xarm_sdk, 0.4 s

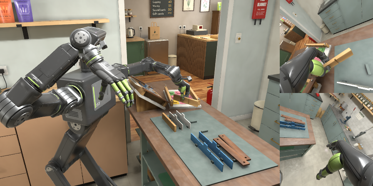R 361 -299 396, 0 0 -100, 100 0 0, 96, tips 15 -12 123, 21 106 124, 4 106 125, -13 107 122, -28 104 102. L 439 435 127, 0 0 -100, -36 -93 0, 7, tips 15 -36 124, 23 -58 125, 7 -58 125, -10 -43 56, -22 -41 51. Base. Camera 724 -896 687, -39 85 -36, 91 40 -3
right.set_servo_cartesian([360.5, -298.6, 396.0, -179.8, -0.3, 90.0])
right.set_gripper_position(850)
right.move_thumb(15.0, -12.1, 123.1)
right.move_index(21.1, 105.7, 124.2)
right.move_middle(4.0, 106.3, 125.3)
right.move_ring(-12.5, 106.7, 121.6)
right.move_little(-28.1, 104.4, 102.2)
left.set_servo_cartesian([439.0, 435.3, 126.6, 179.9, -0.2, -21.2])
left.set_gripper_position(58)
left.move_thumb(15.2, -36.1, 124.1)
left.move_index(23.4, -57.7, 125.3)
left.move_middle(6.7, -57.6, 125.1)
left.move_ring(-10.4, -42.5, 55.7)
left.move_little(-21.8, -41.5, 50.7)
base.move(0.0, 0.0, 0.0)

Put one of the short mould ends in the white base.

right.set_servo_cartesian([360.5, -298.2, 396.1, -179.8, -0.3, 90.0])
right.move_thumb(14.9, -12.0, 123.1)
left.set_servo_cartesian([443.0, 464.6, 141.3, 179.9, -0.1, -17.4])
left.set_gripper_position(0)
left.move_thumb(17.3, -57.1, 116.0)
left.move_index(21.5, -47.0, 121.4)
left.move_middle(5.3, -47.2, 120.3)
left.move_ring(-10.6, -42.8, 55.4)
left.move_little(-21.4, -41.5, 50.7)
